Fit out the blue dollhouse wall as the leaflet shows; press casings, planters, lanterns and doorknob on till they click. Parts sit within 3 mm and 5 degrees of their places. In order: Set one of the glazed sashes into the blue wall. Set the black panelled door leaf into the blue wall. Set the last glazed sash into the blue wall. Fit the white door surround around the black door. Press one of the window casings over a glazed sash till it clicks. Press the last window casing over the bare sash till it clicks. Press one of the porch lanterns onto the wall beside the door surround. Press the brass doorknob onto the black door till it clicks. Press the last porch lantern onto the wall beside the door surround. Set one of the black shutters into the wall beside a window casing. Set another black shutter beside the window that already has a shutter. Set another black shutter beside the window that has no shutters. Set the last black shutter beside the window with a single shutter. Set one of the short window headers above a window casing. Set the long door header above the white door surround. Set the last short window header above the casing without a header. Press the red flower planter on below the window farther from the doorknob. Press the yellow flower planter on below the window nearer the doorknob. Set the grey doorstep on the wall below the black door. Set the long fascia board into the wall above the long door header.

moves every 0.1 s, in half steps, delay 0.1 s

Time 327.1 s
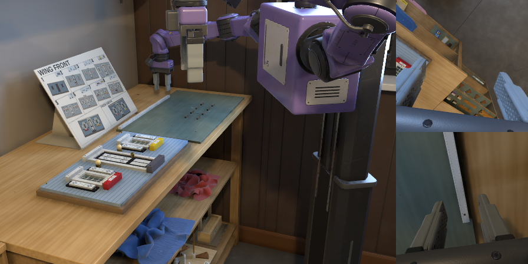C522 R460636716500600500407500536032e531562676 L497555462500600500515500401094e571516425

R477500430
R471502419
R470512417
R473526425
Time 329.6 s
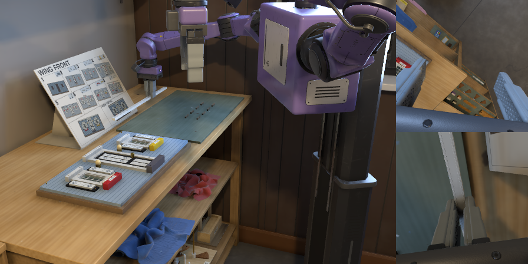C522 R449635681500600501407500537012e531562676 L498555462500600500515500401094e571515425

R466498370
R467500372
R467500372
R467500372e451530464
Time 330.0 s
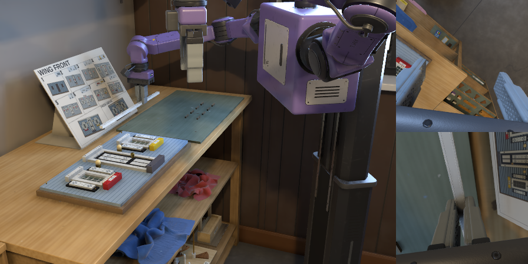C522 R443635659501600501407500537012e524566672 L497555462500600500515500401094e571515425

R464498370e449532459
R466500370e447532453
R466500370e445528447
R467500372e445528441
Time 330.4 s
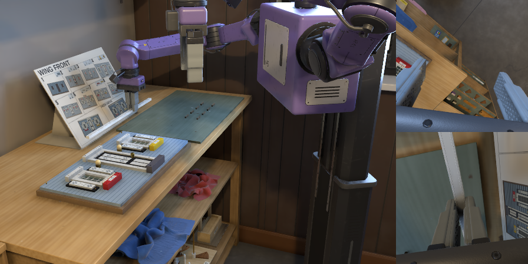C522 R436635636501600501407500537012e514571664 L497555462500600500515500401094e571515425

R467498372
R467500372
R467500372
R465500372
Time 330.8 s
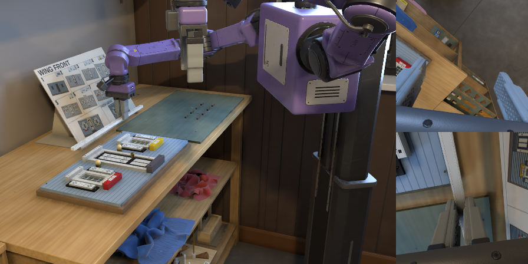C522 R431635616501600501407501537012e507574655 L497555462500600500515500401094e571515425

R467500372
R466500374
R469502384
R474506397e467506408
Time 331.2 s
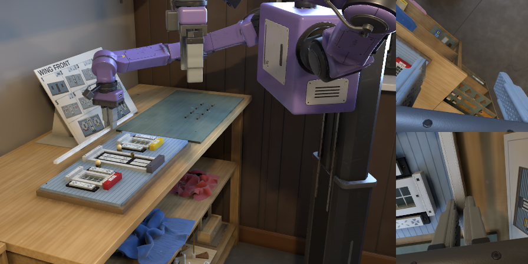C522 R425635594501600501407501537012e497575640 L497555462500600500515500401094e571515425

R479514418
R485520441
R490520467
hold
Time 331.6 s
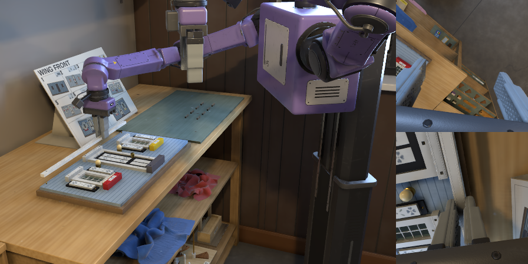C522 R421638579501600501407500537012e491576623 L497555462500600500515500401094e571515425

R499506496
hold
R500500500
hold
R500500500
R500502500
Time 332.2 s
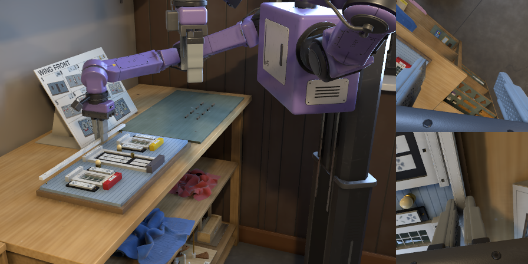C522 R421638578500600501407500537012e491576623 L497555462500600500515500401094e571515425

R499508498
R499514498
R500520500
R500520500
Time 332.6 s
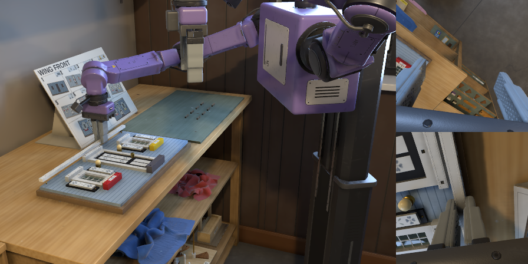C522 R421640578501600501407500537012e491577622 L497555462500600500515500401094e571515425

R500516500
R500512500
R501508502
R500510500
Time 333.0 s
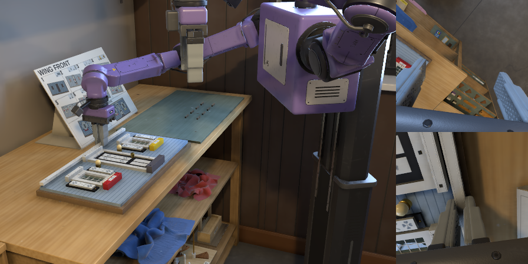C522 R421643578500600500407500537012e492578621 L498555462500600500515500401094e571515425

R500506500
hold
hold
R500500500500500500540
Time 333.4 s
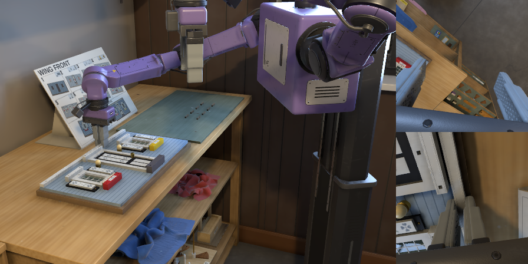C522 R421644578500600501407500537012e492578621 L497555462500600500515500401094e571515425

R500500500500500500540
R500500500500500500540
R500500500500500500520
hold
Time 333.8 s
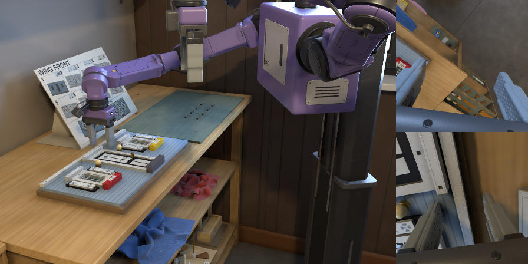C522 R421644578500600501407500537068e492578621 L497555462500600500515500401094e571515425

hold
R500496500
R500476500
R502452499
R506422492502498499500
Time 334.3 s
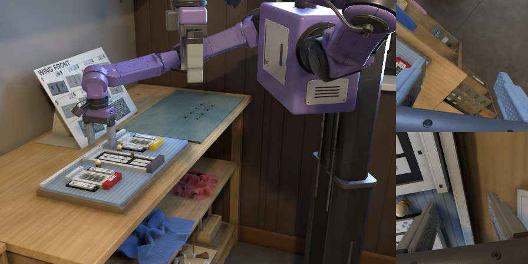C522 R421642578500600501407500536068e492578621 L497555462500600500515500401094e571515425

R515404478502494499500
R528400454504484499500e487462500
R539410437506476498500
R534440445
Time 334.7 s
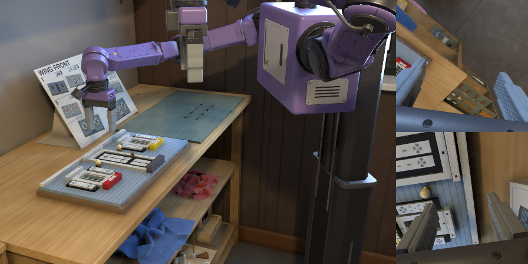C522 R424626574500600502405500531068e490572624 L497555462500600500515500401094e571515425

hold
R506494492
R500500500499498498500
hold
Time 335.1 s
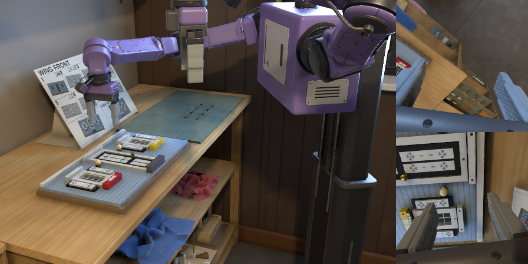C522 R427620568501600504403500525068e489568622 L497555462500600500515500401094e571516425

R500500500
hold
R504494492500498500526
R519476465502488499500
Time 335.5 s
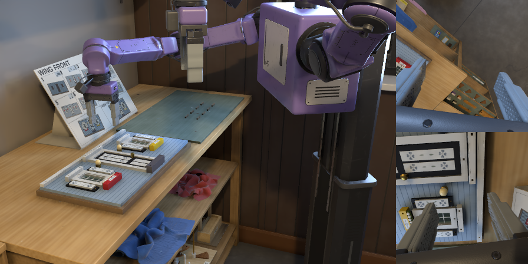C522 R427620568501600504403500525071e489568622 L497555462500600500515500401094e571515425

R540456433504474501500
R556440408506466500500
R562436399508462499500
R563436397508464499500
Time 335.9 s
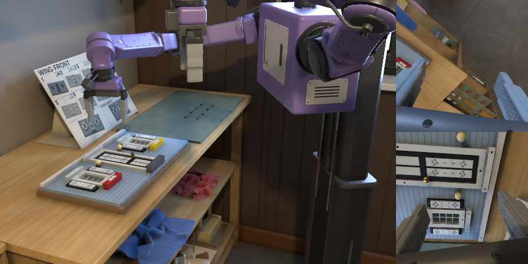C522 R435611554500600507400500507094e487563616 L497555462500600500515500401094e571515425

R561436397508462499500
R560436400508462499500
R560436400509462501500e504454422
R560436400507464502500e508458416
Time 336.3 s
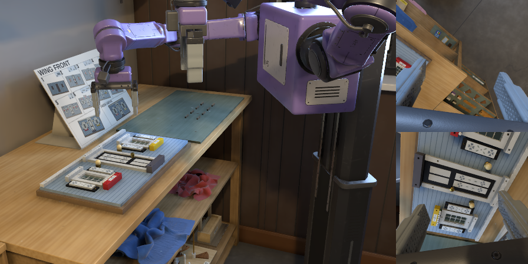C522 R444601539499599512401500487094e486556607 L497555462500600500515500401094e571515425

R560438400507464502500
R554440406507468502500
R549448417505472502500
R541456430503482501500
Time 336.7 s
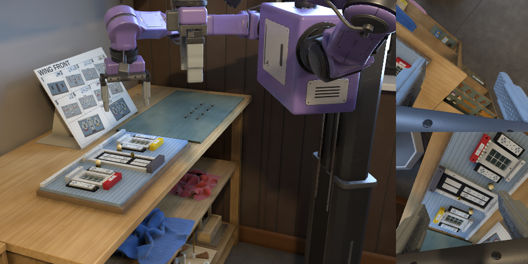C522 R455589519494599516407500464094e489546588 L497555462500600500515500401094e571515425

R532468446500490500500
R518480468500496500500
hold
hold
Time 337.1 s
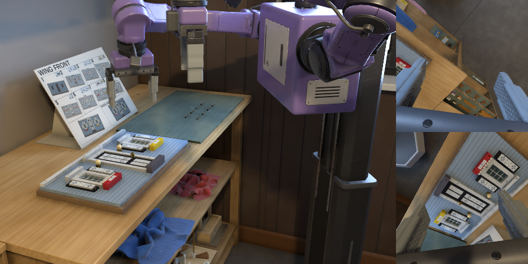C522 R459585512493598516408500460094e492543581 L498555462500600500515500401094e571515425

R501500502
hold
hold
hold
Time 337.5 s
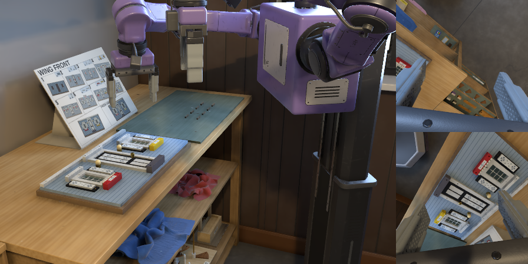C522 R459585512493598516408500460094e492543581 L497555462500600500515500401094e571515425

hold
hold
hold
hold
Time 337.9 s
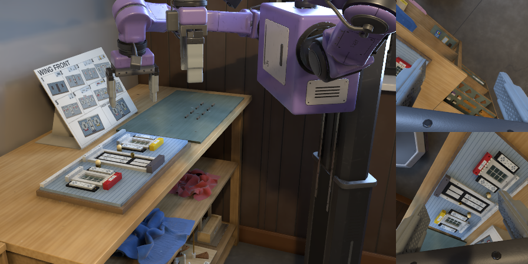C522 R459585512493598516408500460094e492543581 L497555462500600500515500401094e571516425

hold
hold
hold
hold
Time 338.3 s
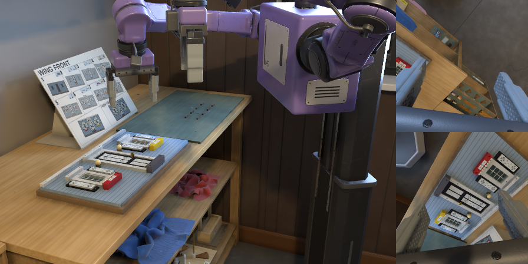C522 R459585512493598516408500460094e492543581 L497555462500600500515500401094e571516425

done
